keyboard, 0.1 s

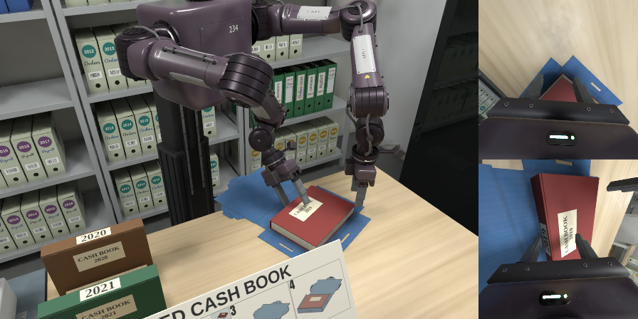R 142 653 780, 45 79 -42, 58 -61 -54, 68. L 314 631 778, 0 100 1, -12 1 -99, 59. Base. Camera 693, -2 54 84, 100 3 0

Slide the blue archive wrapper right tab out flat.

R> a3 r2 w1 i4 j5 L> a2 s11 e4
